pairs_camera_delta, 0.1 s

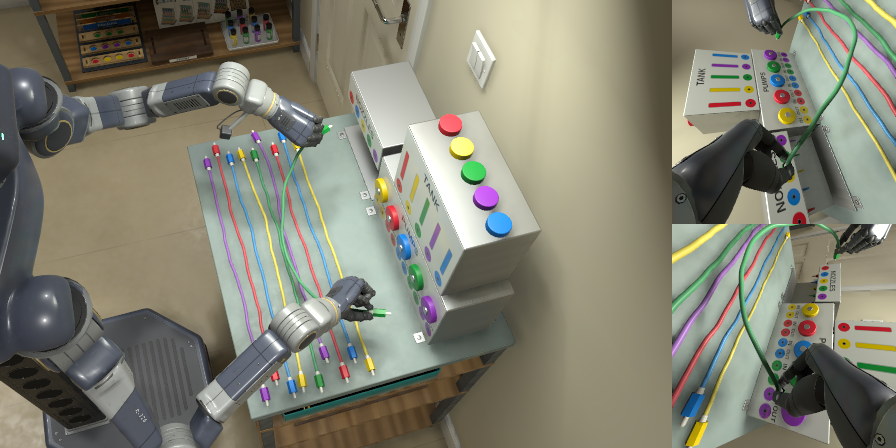R 66 178 1322, 68 42 60, 9 -86 50, 0, tips 15 34 125, 16 54 126, 7 44 64, -10 43 57, -21 41 52. L -46 -203 1440, 50 -4 86, -63 -70 34, 0, tips 15 -37 124, 16 -56 125, 7 -45 63, -10 -43 56, -22 -42 51. Base. Camera 2194, 6 -50 -87

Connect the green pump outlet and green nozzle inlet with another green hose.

R: position x=-1 y=-3 z=+18 rotation rx=+0.4 ry=-4.9 rz=-7.5 thumb thumb_x=+0 thumb_y=+10 thumb_z=-3 index index_x=+1 index_y=-9 index_z=-3 ring ring_x=+0 ring_y=+0 ring_z=-1 little little_x=+0 little_y=+1 little_z=+0 | L: position x=+7 y=+8 z=-4 rotation rx=-1.2 ry=+4.4 rz=+8.4 thumb thumb_x=+2 thumb_y=-14 thumb_z=-5 index index_x=+3 index_y=+15 index_z=-6 ring ring_x=+0 ring_y=+0 ring_z=+0 little little_x=+0 little_y=+0 little_z=+0 | base forward=+0 left=+0 turn_left=+0.0
